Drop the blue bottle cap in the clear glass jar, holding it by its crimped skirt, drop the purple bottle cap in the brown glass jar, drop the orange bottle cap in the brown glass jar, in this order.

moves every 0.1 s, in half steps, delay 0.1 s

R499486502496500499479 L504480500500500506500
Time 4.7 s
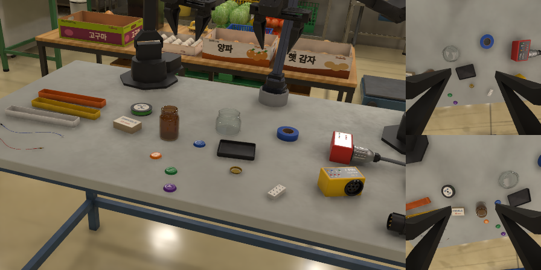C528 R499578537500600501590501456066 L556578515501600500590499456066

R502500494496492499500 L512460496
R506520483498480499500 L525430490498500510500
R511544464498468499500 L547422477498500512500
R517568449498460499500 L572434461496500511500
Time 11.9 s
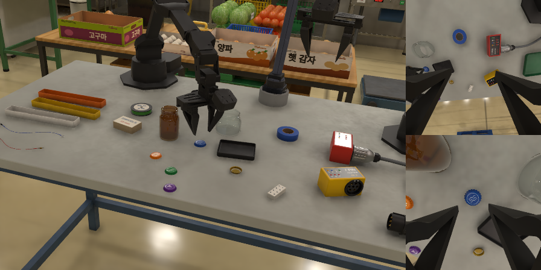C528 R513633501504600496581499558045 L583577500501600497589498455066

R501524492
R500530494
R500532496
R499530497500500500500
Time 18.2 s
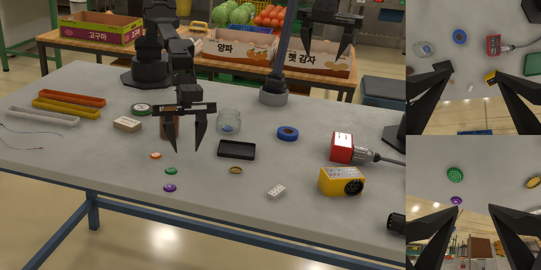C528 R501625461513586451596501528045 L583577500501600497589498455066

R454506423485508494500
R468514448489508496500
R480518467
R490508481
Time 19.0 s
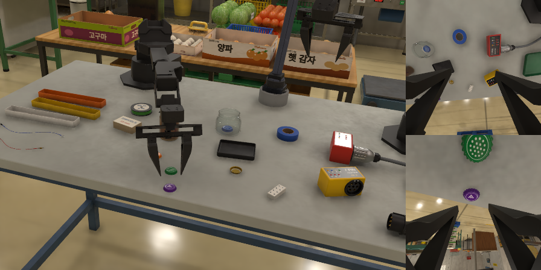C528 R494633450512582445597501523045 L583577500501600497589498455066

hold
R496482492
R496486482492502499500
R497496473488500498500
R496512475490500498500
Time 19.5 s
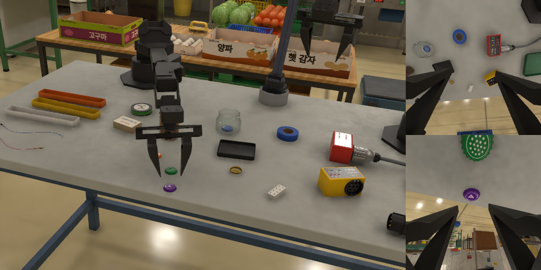C528 R494633449513582444597501523045 L583577500501600497589498455066

R496526483494500500500
R496532494499500502500
R496528499504500501500
R496516500
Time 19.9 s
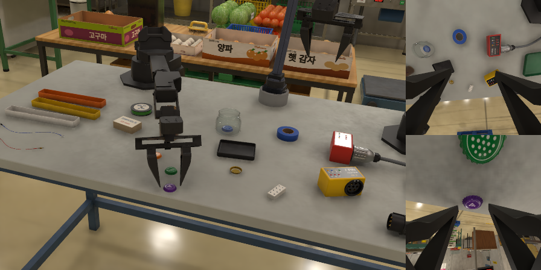C528 R494640448512582443597501523045 L583577500501600497589498455066

R498508499
hold
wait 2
R497508497502500501484
hold
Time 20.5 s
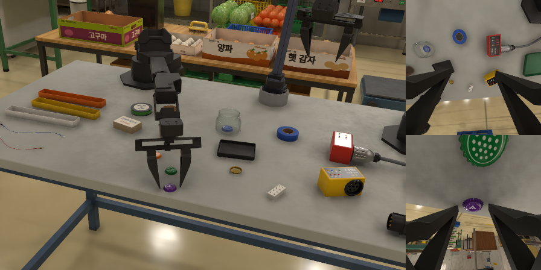C528 R494640447512582444597501523045 L583577500501600497589498455066

hold
hold
hold
hold
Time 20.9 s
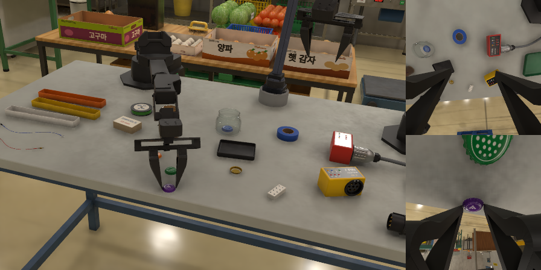C528 R493640447512582444597501523031 L583577500501600497589498455066

R501462496494500498500
R502420494488500498500
R503400503490500498500
R502384518494498498500
R502366539496498499500
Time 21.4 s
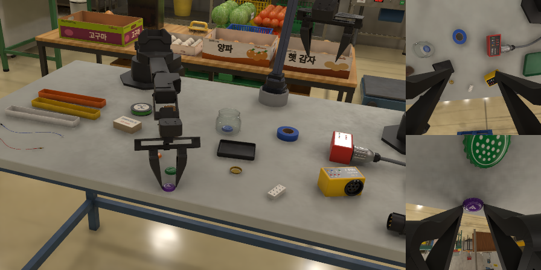C528 R493640448512583445597501523031 L583577500501600497589498455066

R502354563496496499500
R501350588496496499500
R501352605498496499500
R500364620502496501500
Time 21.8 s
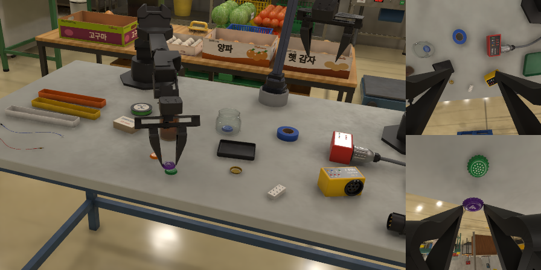C528 R492630459512586450597501524031 L583577500501600497589498455066

R499378630506496500500
R497386633506496500500
R497394635507496503500
R497400635506496502500
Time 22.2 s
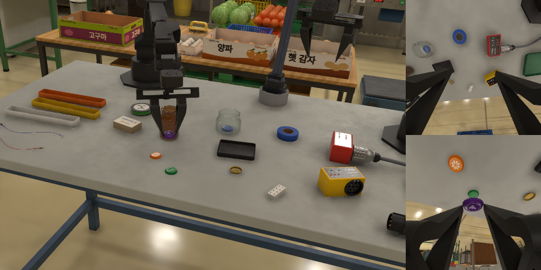C528 R491620478511590458597500525031 L583577500501600497589498455066

R497404633506496502500
R497414629506496502500
R497426618504498501500
R498446597502498501500
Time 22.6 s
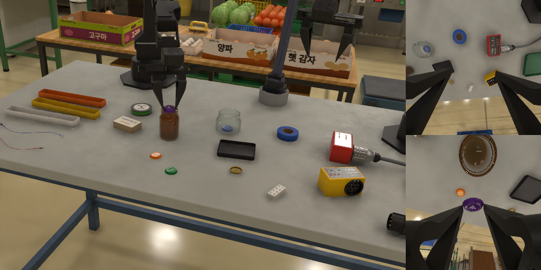C528 R490612498510593465596500527031 L583577500501600497589498455066

R501468573498498499500
R502498546500498500500
R504518525502498501500
R503512510500498500500
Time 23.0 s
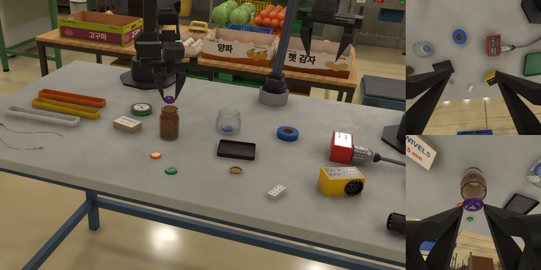C528 R490613509509595470596500528031 L583577500501600497589498455066

R503502503
hold
hold
R503500499498500499500
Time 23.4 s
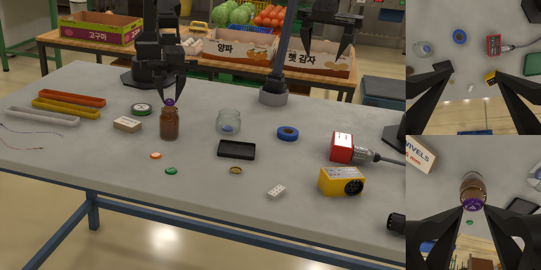C528 R490615510509595471596500528031 L583577500501600497589498455066

R503506499
R501510498
R501510498501500498514
hold
hold
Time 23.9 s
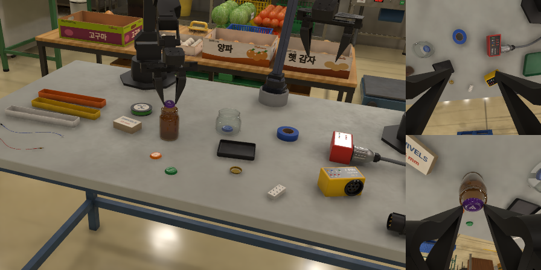C528 R490616510509595471596499528033 L583577500501600497589498455066

hold
R499496497
hold
hold
R496474488502502501500
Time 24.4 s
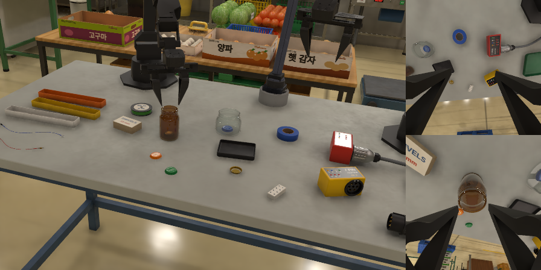C528 R490617510510595472596499529045 L583577500501600497589498455066

R493458474506504500500
R483460442511506500500
R473480413515506501500
R463510392518506503500
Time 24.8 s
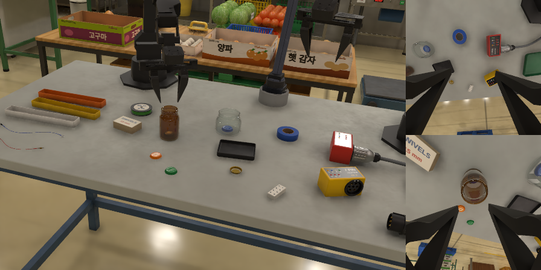C528 R489613506509597476596498527045 L583577500501600497589498455066

R460536385519508505500
R464556397519508505500
R469570416519508505500
R479570443516508504500
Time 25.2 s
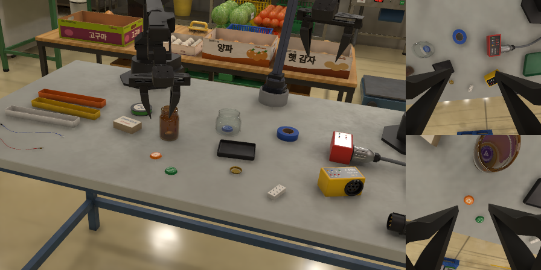C528 R484620490506599487597498524045 L583577500501600497589498455066

R486564463514508503500
R493546478
R496530488506504502500
hold
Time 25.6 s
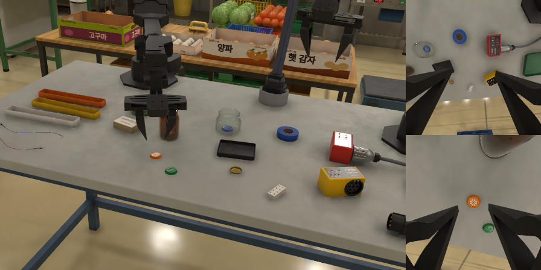C528 R482631485504600495598497520045 L583577500501600497589498455066

hold
hold
hold
R501492485496500499500
R505498481
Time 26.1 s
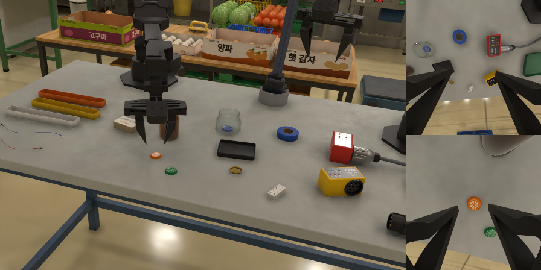C528 R482634485503600497598498520045 L583577500501600497589498455066

R507510475496498499500
R509520476
R507528486
R506532496500498500500
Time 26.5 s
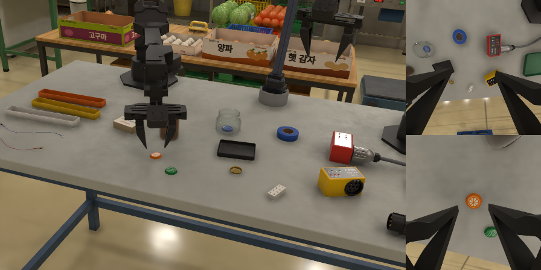C528 R483636483503600497598498520045 L583577500501600497589498455066

R506532502500498500500
R504532508502498501500
R504522506502498501500
hold
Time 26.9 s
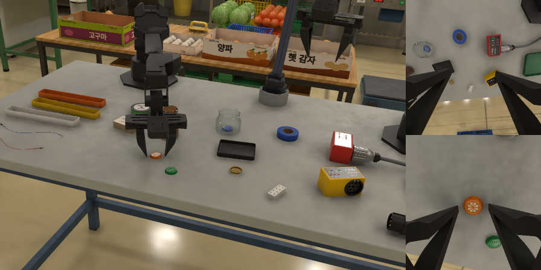C528 R483642483503600498598497520045 L583577500501600497589498455066

hold
R504510501502498501485
hold
hold
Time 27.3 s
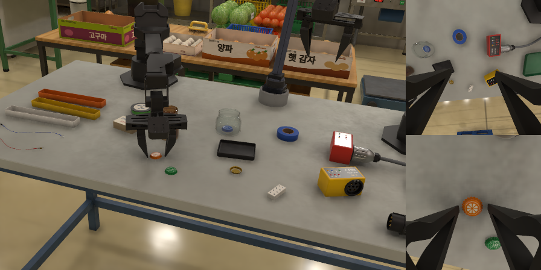C528 R483642483503600498598497521039 L583577500501600497589498455066

R497510501
R497510501502500501496
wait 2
R498466493494500500500
R499424485488500498500
R499398485485498499500
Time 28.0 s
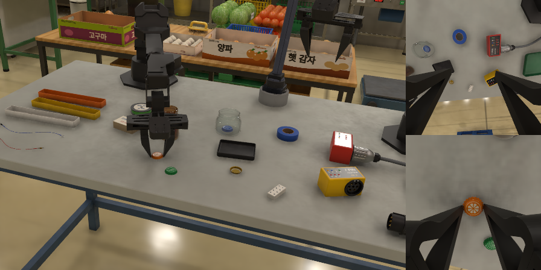C528 R484642483503600498598497521031 L583577500501600497589498455066

R500374487
R503346493484494498500
R506326502484494498500
R508324520488492498500
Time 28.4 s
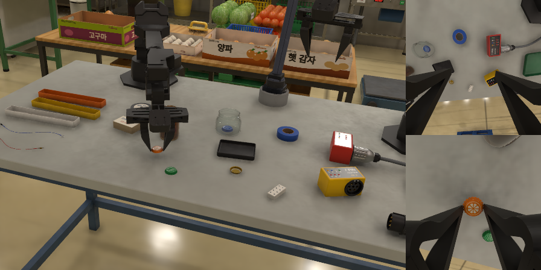C528 R484636483503600498598497522031 L583577500501600497589498455066

R512334543490492498500
R520354567
R527378587488494498500
R531408599
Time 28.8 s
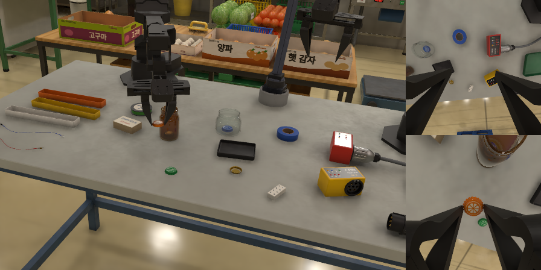C528 R484619488503600498597497525031 L583577500501600497589498455066

R531432601486496497500
R528452591488496498500
R523466577488496498500
R517472553
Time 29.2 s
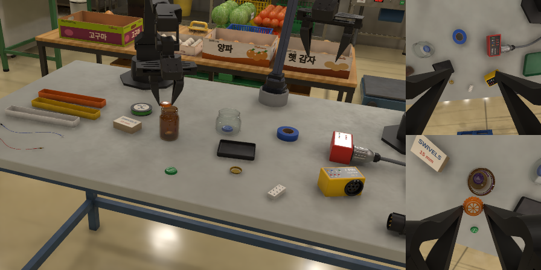C528 R488613503503600497596498527031 L583577500501600497589498455066

R511474534
R507472515
R504466506
hold
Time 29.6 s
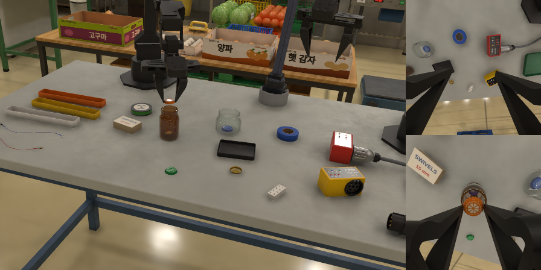C528 R490615511503600497596498528031 L583577500501600497589498455066

R503460499
R503464499
R501486498494500498500
R501508498498500499500
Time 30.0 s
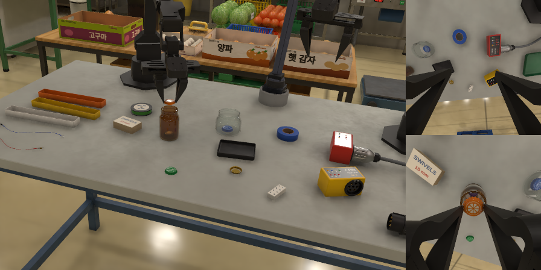C528 R490616511503600497596498528031 L583577500501600497589498455066

R499514497500500500500
R499516497500500500514
hold
hold
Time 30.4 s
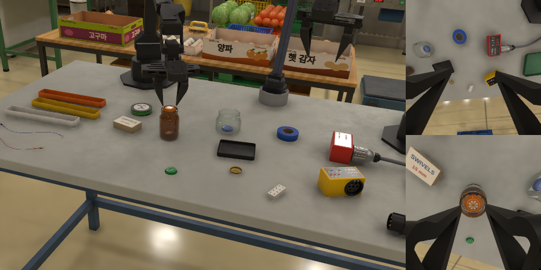C528 R490618511503600498596497528040 L583577500501600497589498455066

hold
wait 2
R499458497494500498500
R498422499491500497500
R496400518
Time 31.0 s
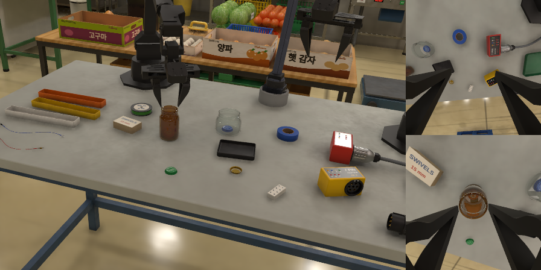C528 R490619511503600498596497528045 L583577500501600497589498455066

R491386535491500497500
R488380551490500498500
R483386562
R483398564
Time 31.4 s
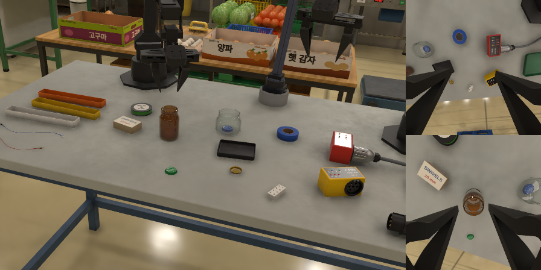C528 R489608516503600499596497529045 L583577500501600497589498455066

R485408558
R486422550
R489434541
R491448529494500498500
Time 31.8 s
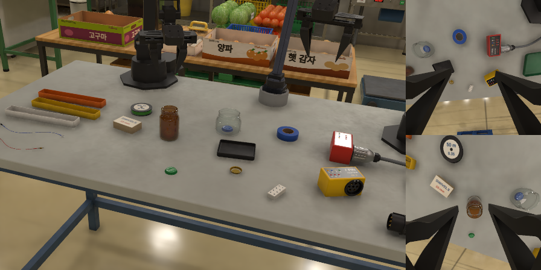C528 R487599524503600498596497529045 L583577500501600497589498455066

hold
hold
hold
hold
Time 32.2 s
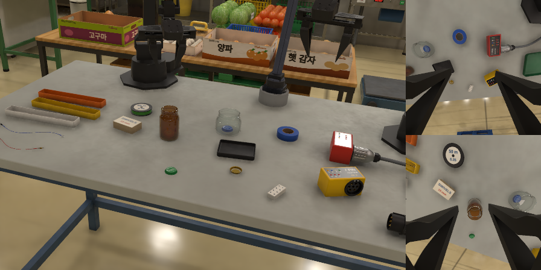C528 R486597526503600499596497529045 L583577500501600497589498455066

hold
hold
hold
hold
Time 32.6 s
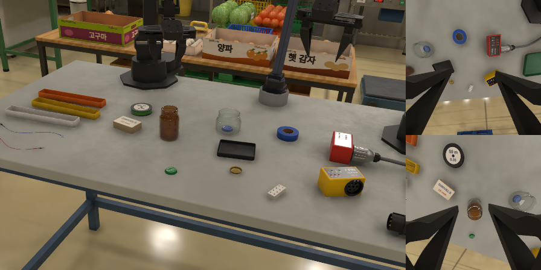C528 R486597526503600499596497529045 L583577500501600497589498455066

hold
hold
hold
hold
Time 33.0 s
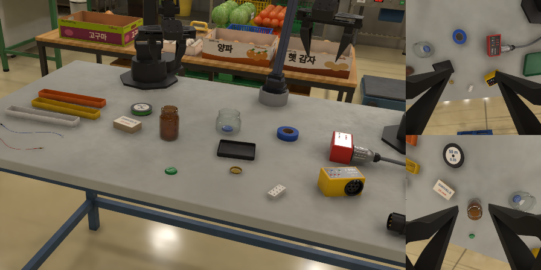C528 R486597526503600499596497529045 L583577500501600497589498455066

done
